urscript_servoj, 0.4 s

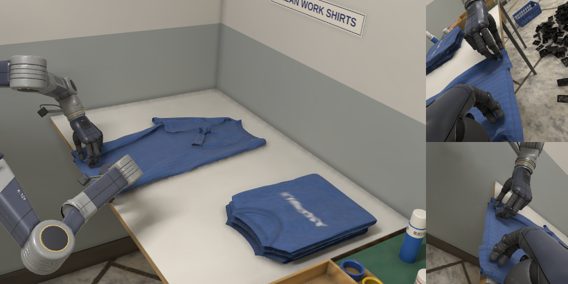R joints 60 57 -87 91 100 -61 -60, 460 -112 820, 5 26 -96, 18 95 26, 32, tips 15 23 124, 24 70 125, 6 70 125, -10 40 66, -22 39 59. L joints -40 97 120 93 -65 -85 -133, 472 92 824, 1 -4 -100, -28 96 -4, 32, tips 15 -23 124, 24 -70 125, 6 -70 125, -10 -40 66, -22 -40 60. Torso joints 510. Base. Camera -21 -1306 1692, 51 72 -47, 83 -55 7
servoj([1.0421, 0.9883, -1.5166, 1.5856, 1.7454, -1.0706, -1.0506]) # right
rq_move(169) # right
set_thumb([0.015, 0.023, 0.124]) # right
set_index([0.024, 0.070, 0.125]) # right
set_middle([0.006, 0.070, 0.125]) # right
set_ring([-0.010, 0.040, 0.066]) # right
set_little([-0.022, 0.039, 0.059]) # right
servoj([-0.6998, 1.7005, 2.0911, 1.6206, -1.1258, -1.4821, -2.3239]) # left
rq_move(170) # left
set_thumb([0.015, -0.023, 0.124]) # left
set_index([0.024, -0.070, 0.125]) # left
set_middle([0.006, -0.070, 0.125]) # left
set_ring([-0.010, -0.040, 0.066]) # left
set_little([-0.022, -0.040, 0.060]) # left
set_torso([0.510])
set_base([0.000, 0.000, 0.0000])

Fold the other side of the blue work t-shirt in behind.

servoj([1.0187, 1.0381, -1.5329, 1.6037, 1.6918, -1.0784, -0.9729]) # right
rq_move(148) # right
set_thumb([0.014, 0.015, 0.125]) # right
set_index([0.024, 0.071, 0.125]) # right
set_middle([0.006, 0.071, 0.125]) # right
set_ring([-0.010, 0.041, 0.066]) # right
servoj([-0.6881, 1.7003, 2.1065, 1.6130, -1.1057, -1.4961, -2.3329]) # left
set_index([0.024, -0.071, 0.125]) # left
set_middle([0.006, -0.071, 0.125]) # left
